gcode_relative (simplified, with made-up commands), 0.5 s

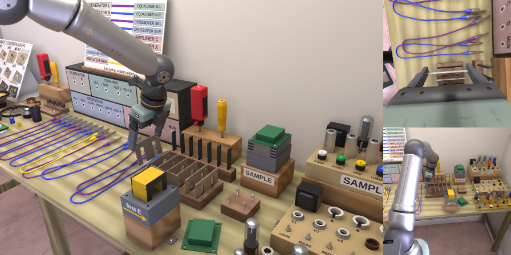R 606 -100 122, 0 32 -95, 100 0 0, 95. Camera 22 -727 539, 72 56 -41, 61 -79 -3

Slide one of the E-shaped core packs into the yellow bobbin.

G91 G1 X-23.7 Y-17.4 Z15.7 A-20.2 B-0.2 C0.0 S85.2
